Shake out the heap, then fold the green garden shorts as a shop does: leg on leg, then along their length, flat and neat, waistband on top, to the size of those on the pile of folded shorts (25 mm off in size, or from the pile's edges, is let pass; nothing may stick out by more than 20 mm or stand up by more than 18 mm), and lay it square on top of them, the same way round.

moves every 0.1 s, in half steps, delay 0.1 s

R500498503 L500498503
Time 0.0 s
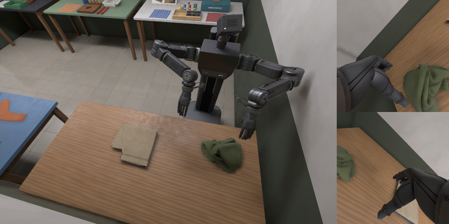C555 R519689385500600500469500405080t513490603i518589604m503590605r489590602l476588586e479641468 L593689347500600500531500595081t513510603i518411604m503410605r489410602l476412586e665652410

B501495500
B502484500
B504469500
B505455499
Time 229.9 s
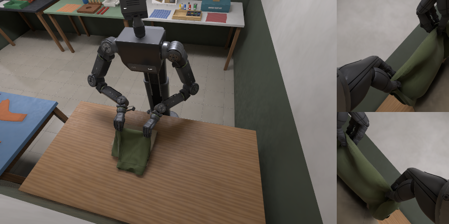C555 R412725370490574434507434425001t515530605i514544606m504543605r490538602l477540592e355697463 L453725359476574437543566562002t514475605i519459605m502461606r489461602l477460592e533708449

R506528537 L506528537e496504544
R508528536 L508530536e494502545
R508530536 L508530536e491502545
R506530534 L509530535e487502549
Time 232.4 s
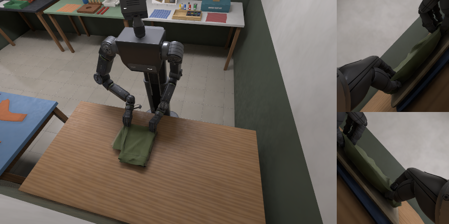C555 R416747390490574434504434425004t516529605i517545606m504546606r489544603l475545593e360702475 L458747379477574437539566563004t514474605i518457606m502457606r489456603l475455593e506707486

R502496506502502499500t497481499i500524499r500522500l501524499 L502496506t498516500i500475500m500476499r500479499l502476499
R502494506t498480499i500522497m500515499r501513499 L502494506t498517500i499477498m502483499r501488499
R502492506502500499500t499491500i500510499m500507500r501509499l502507498 L502494506t500508500i499488498m501491499r501492499l502493499
R502492509t500498500i500502500 L502494509i500497499
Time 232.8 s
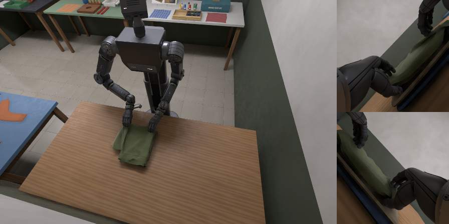C555 R416747391490575434503434425044t513510604i517568605m503566605r489565603l476568592e360702476 L458747380477575438539566564044t512489605i518432606m503434605r489436603l477432593e510707485

R502492511 L502492511t500499500
R503492513 L503490513502500499500t500499500i500501500
R505488514501500502500 L503488513
R506486516 L505486514
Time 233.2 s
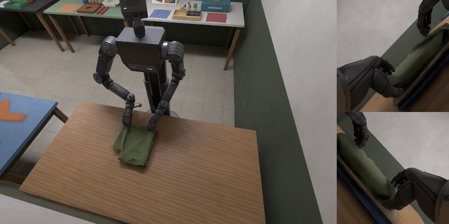C555 R416745393490575435504435424045t513510604i517568605m503568606r490569602l477570592e359701477 L458745382477575438540565565046t513490604i518431605m503432605r489432602l477430592e514706485

R506482519503500500500 L506482519
R506478522 L506478522
R505474524 L505474524501500502500
R507470526 L507470526
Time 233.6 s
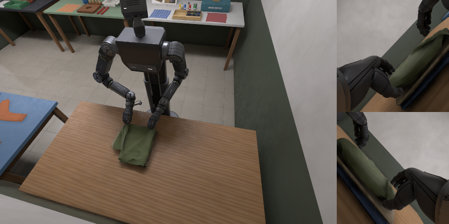C555 R417742396490576436504436424045t513510604i517568605m503568606r490569602l477570592e358701479 L459742385477575438540565565046t513490604i518432605m503432605r489432602l477430592e518705486

R508466527 L507466529503500500500
R508464527502500499500e488490511 L507464529
R507466526e488490508 L507466526
R504470523 L506468522
